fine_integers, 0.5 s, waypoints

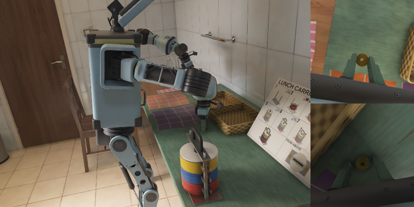R 377 -203 874, -1 -1 -100, -51 -86 1, 48. L 500 352 996, 35 1 -94, -1 -100 -1, 25. Base. Camera -19 -1318 1482, 12 92 -36, 98 -17 -11
37655,-20321,87387,30230,-8268,-80,4849,50016,35249,99596,-30830,102,-5635,2500,0,0,0

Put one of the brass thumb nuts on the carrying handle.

37663,-20330,87127,30237,-8265,-51,842,50022,35248,99591,-30832,104,-5635,93,-5,4,1
